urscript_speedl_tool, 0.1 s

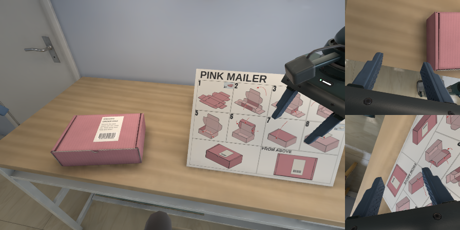R 240 217 230, -1 99 11, -48 -10 87, 60. L -462 248 320, 8 93 37, 98 0 -19, 60. Base. Head -4 40. Camera 458, 0 64 77, 100 0 0

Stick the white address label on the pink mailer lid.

speedl(in_tool([0.000, 0.000, 0.000, 0.00, 0.00, 0.00]), a=5) # right
rq_move(115) # right
speedl(in_tool([-0.004, -0.002, -0.002, 0.00, 0.00, 0.00]), a=5) # left
rq_move(115) # left
set_base([0.000, 0.000, 0.00])
set_head([0.00, 0.00])
